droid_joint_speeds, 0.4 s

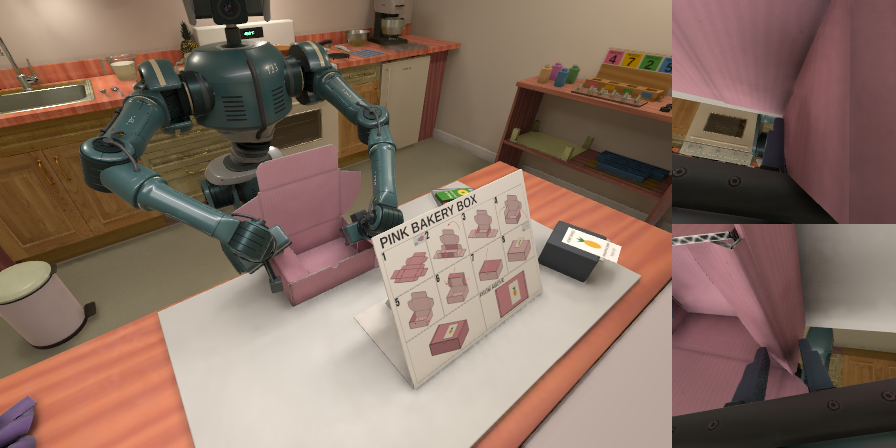R joints 86 30 -108 70 -48 86 27, 439 -132 889, -55 33 -76, -3 -92 -38, 34. L joints 77 4 -107 39 -60 108 32, 441 95 847, -71 3 -70, -4 -100 0, 2. Torso joints 400. Base. Camera 1007 -310 1426, -66 42 -61, 55 84 -1

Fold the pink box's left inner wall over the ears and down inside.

[0.04, -0.40, -0.27, -0.20, -0.25, 0.14, 0.48, 0.69, 0.00, 0.00, 0.00, 0.00, 0.00, 0.00, 0.00, 0.97, 0.000, 0.000, 0.000, 0.000]
